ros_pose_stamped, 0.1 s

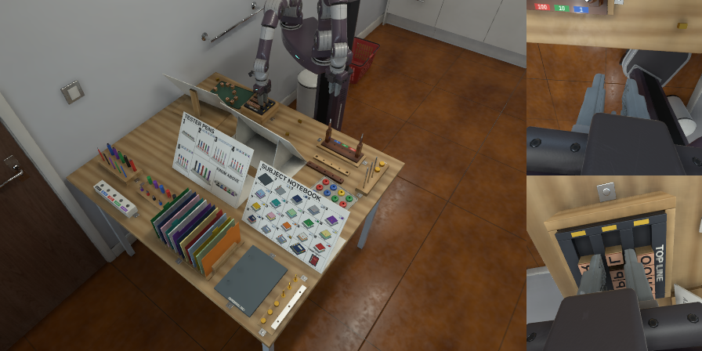R 395 150 96, 0 1 -100, 89 46 0, 25. L 138 431 269, -1 0 -100, 35 -94 -1, 23. Base. Camera 1013 1646 1420, -24 -59 -77, -91 41 -3
right_pose: {position: {x: 0.3946, y: 0.1499, z: 0.0956}, orientation: {x: -0.518, y: -0.856, z: -0.002, w: 0.003}}
right_gripper: {position: 0.0251}
left_pose: {position: {x: 0.1380, y: 0.4312, z: 0.2688}, orientation: {x: -0.984, y: -0.176, z: 0.006, w: 0.002}}
left_gripper: {position: 0.0231}
base: {forward: 0.0000, left: 0.0000, turn_left: 0.000}

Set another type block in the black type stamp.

right_pose: {position: {x: 0.4022, y: 0.1300, z: 0.1158}, orientation: {x: -0.565, y: -0.825, z: -0.001, w: 0.003}}
left_pose: {position: {x: 0.1376, y: 0.4312, z: 0.2689}, orientation: {x: -0.984, y: -0.176, z: 0.006, w: 0.002}}
base: {forward: 0.0001, left: 0.0000, turn_left: 0.000}
